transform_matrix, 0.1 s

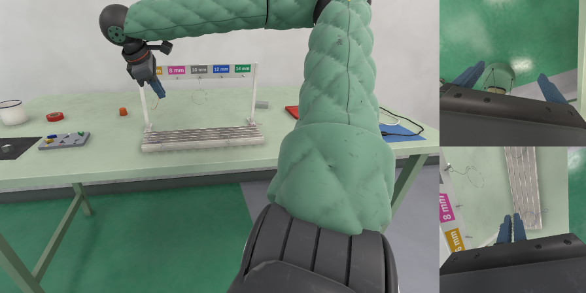R 576 -605 190, -6 -46 -89, -59 73 -34, 6. L 678 -73 162, 0 0 -100, 0 -100 0, 110. Camera 102 -84 407, 39 -76 -52, -89 -46 1
right matrix: -0.805 -0.590 -0.059 0.576 -0.504 0.733 -0.457 -0.605 0.313 -0.338 -0.888 0.190; gripper: 0.006
left matrix: 1.000 0.000 -0.002 0.678 0.000 -1.000 0.002 -0.073 -0.002 -0.002 -1.000 0.162; gripper: 0.110

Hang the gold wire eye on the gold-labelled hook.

right matrix: -0.451 -0.891 -0.046 0.601 -0.754 0.408 -0.514 -0.608 0.477 -0.198 -0.856 0.207; gripper: 0.005
left matrix: 1.000 0.000 -0.001 0.677 0.000 -1.000 0.001 -0.073 -0.001 -0.001 -1.000 0.162
